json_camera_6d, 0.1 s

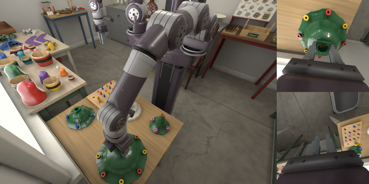R -259 -371 906, -1 71 71, 67 53 -52, 22. L -72 224 492, -1 71 71, 76 46 -45, 44. Base. Camera 1429, 1 -71 -70
{"right": {"position": [-0.259, -0.371, 0.906], "rotation": [0.744, -0.464, 0.481, 0.668, 0.531, -0.521], "gripper": 0.022}, "left": {"position": [-0.072, 0.224, 0.492], "rotation": [0.645, -0.535, 0.546, 0.764, 0.459, -0.452], "gripper": 0.044}, "base": [0.000, 0.000, 0.000]}

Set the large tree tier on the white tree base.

{"right": {"position": [-0.258, -0.372, 0.907], "rotation": [0.743, -0.463, 0.482, 0.669, 0.531, -0.521], "gripper": 0.022}, "left": {"position": [-0.069, 0.169, 0.494], "rotation": [0.645, -0.537, 0.543, 0.764, 0.460, -0.452], "gripper": 0.034}, "base": [0.000, 0.000, 0.000]}
